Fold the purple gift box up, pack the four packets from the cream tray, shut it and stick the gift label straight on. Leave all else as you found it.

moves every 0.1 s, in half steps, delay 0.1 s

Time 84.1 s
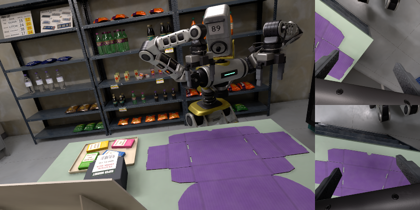C520 R542558459500600500593500537110e486518502 L615566454500600500593500538110e665523505

hold
R500496500 L500496500
R500488500e500488500 L500488500e500488500
R500476500e500476500 L500476500e500474500
R500466500e500464500 L500466500e500464500
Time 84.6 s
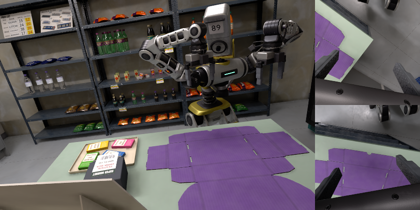C520 R542556459500600500593500537110e486517503 L615564454500600500593500538110e664522505

R500458500e500460500 L500458500e500460500
R500448500e503456500 L500448500e497456500
R500452500e501456502 L500452500e497458500
R500458500e501458502 L500456500e500458500
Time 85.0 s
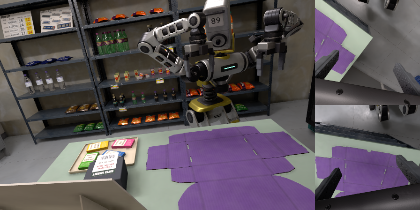C520 R542546459500600500593500537110e486508503 L615554454500600500593500538110e664513505

R500460500e500460500 L500460500e500460500
R500462500e499462498 L500462500e500460500
R500462500e500460500 L500462500e500460500
R500460500e500458500 L500460500e500460500
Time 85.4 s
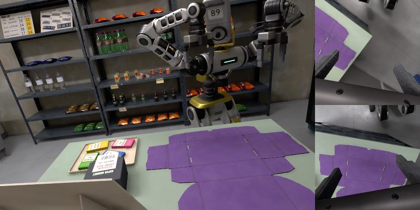C520 R542537459500600500593500538110e486499503 L615545454500600500593500538110e664504505

R500458500e500458500 L500458500e500460500
R500458500e500460500 L500460500e500460500
R500462500e499462498 L500464500e500462500
R500462500e500460500 L500462500e500460500
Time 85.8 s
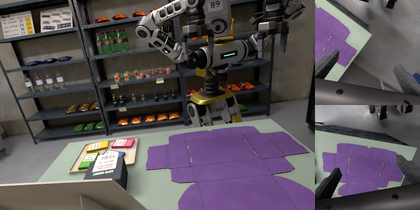C520 R542529459500600500593500538110e486490503 L615537454500600500593500538110e664495505

R500460500e500458500 L500460500e500460500
R500460500e500460500 L500460500e500460500
R500462500e499462498 L500462500e500462500
R500464500e499462498 L500462500e500462500
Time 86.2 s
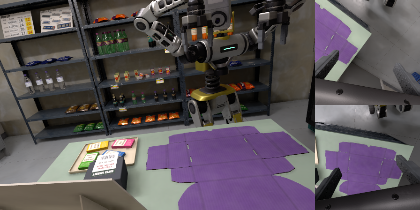C520 R542519459500600500593500537110e486481503 L615527454500600500593500538110e664486505

R500468500e499462498 L500468500e503462500
R500476500e497468500 L500478500e504468499
Re497482500 L500488500e503482500
R500498500
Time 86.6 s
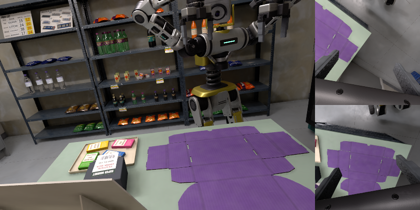C520 R542513460500600500593500538110e486473503 L615521454500600500593500538110e664478505

hold
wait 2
L500500500
B500500498
B500500493
